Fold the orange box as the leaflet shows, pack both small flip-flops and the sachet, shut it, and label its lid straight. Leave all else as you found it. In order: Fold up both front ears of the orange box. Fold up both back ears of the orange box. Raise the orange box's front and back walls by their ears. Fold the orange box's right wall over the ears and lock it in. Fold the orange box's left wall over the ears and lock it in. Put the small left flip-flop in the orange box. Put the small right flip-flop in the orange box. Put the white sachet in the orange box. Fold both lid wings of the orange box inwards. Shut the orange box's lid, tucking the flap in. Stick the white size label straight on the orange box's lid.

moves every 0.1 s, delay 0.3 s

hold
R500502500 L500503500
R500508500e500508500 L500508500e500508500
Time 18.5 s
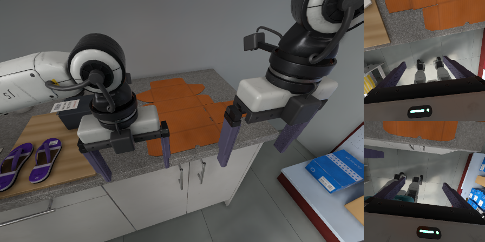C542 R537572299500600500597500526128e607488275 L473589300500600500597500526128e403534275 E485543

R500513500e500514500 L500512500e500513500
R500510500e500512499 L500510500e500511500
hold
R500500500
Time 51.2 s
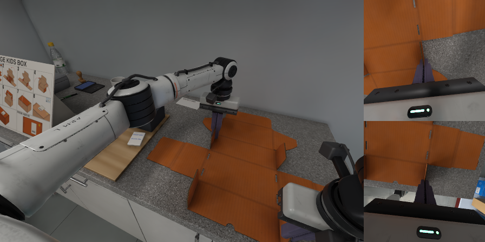C538 R558602279507599516592500461002e620526235 L533610364501600494408504539002e474544320 E525538

R507484516482500508500e493495510
R507484520481500509500
R511488529485501507500
R516494542491501505500
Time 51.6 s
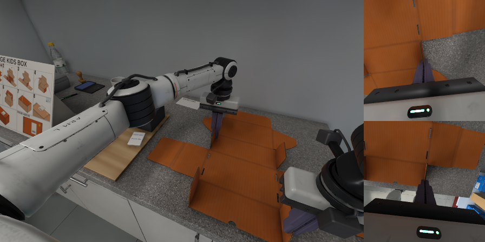C538 R559599282501600502592499461002e619526236 L533610365501600494408503539002e474544320 E525538

R519504551501501501500
R519518552511502496508
R515525541514503495500
R508520522509502497500
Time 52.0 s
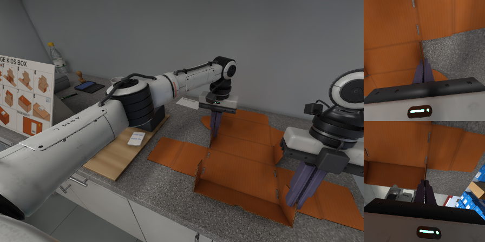C538 R565594294492597478593500462003e613527245 L532609366501600496407502537002e474544321 E525538

R503511510e500500500
hold
R500502502502501499500 L502501495499502500500
hold
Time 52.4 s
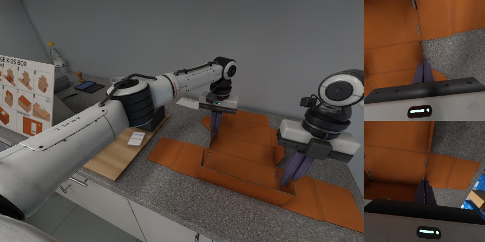C538 R570600307496599490592500461003e610529249 L532610365501600495407503538002e474544320 E525538

hold
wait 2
R500501502501500500490 L502497497504502497500e478496508
L502493496510502495500
L500492495512502494500
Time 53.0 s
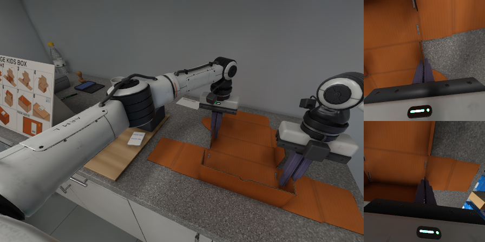C538 R570600308496600491592500461003e610529249 L532610365501600495407503538002e474544320 E525538

L499491494513503492500
L499489494515503490500
R499501502 L499489493516504487500
L499488492516505485500
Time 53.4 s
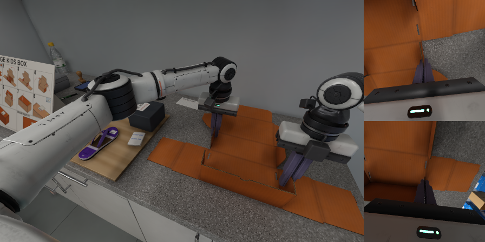C538 R571601308496599491592500461002e610529249 L532607364507599509408503538002e461542325 E525538

L498490491515507485500
L498491491514508485500
L498492491513509484500
L498491490514510484500
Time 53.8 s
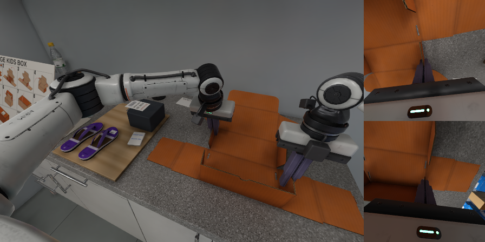C538 R571601308496599491592500461002e610529249 L531602362525591533410510542002e441543327 E525538

L497492490514510485500
L498493489514511486500
L498494489515511487500
L497494488515512487500
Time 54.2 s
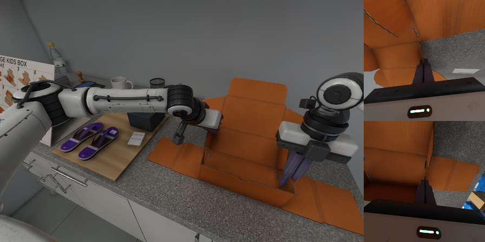C538 R571601308496599491592500462002e610529249 L530598359549573547418520554002e422548323 E525538

L497495488516512487500
L497496488516512488500
L497497487517511489500
L497498486518508490500
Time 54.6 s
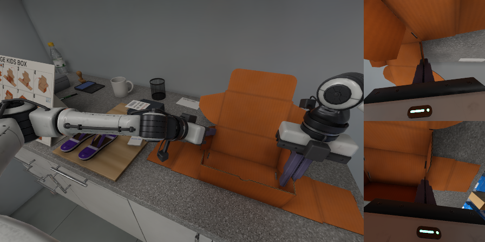C538 R571601308496599491592500462002e610529249 L528595356569549553431522569002e406555316 E525538

L497499485519505491500
L497499485519503492500
L498500488514497494500
L501501493506489497500
